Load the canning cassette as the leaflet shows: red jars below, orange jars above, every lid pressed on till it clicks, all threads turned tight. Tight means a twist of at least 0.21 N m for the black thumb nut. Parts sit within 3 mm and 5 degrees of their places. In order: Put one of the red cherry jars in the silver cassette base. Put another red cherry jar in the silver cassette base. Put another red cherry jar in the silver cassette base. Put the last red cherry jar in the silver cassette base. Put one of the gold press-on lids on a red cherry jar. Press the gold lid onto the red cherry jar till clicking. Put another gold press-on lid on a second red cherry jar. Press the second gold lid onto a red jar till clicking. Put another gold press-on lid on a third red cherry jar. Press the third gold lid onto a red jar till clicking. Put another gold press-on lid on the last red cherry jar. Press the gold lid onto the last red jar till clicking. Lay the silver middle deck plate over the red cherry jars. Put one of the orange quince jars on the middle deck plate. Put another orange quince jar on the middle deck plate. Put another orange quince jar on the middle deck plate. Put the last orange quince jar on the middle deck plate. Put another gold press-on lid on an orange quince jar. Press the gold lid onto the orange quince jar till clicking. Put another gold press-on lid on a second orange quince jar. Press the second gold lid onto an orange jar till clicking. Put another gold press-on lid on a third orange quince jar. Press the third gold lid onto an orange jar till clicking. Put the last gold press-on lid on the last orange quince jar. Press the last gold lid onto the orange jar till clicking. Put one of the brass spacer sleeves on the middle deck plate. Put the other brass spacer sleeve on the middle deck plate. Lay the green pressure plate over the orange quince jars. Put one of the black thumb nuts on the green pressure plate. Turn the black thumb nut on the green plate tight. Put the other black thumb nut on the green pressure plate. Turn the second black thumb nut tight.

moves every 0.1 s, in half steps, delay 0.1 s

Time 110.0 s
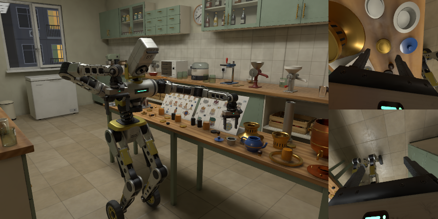C515 R438589552500600500425500434110e369536575 L614647639499600500402499481071e567590693

L498576498
L498564500
L500544500
L500522500
hold
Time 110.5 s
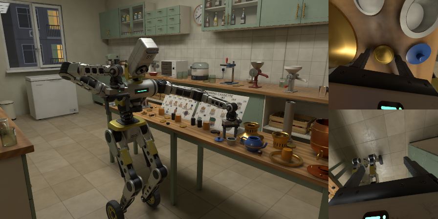C515 R438589552500600500425500434110e369536575 L614661639499600500402499481071e565595691

hold
L500500500500500500460
L500500500500500500460
L500500500500500500460
L500500500500500500490
L500500500500500500490
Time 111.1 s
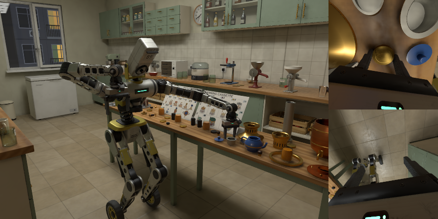C515 R438589552500600500425500434110e369536575 L614661639499600500402500481057e565595691

L500500500500500500490
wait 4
L500476500
L500450500
L502422500
L498410502
L482410514
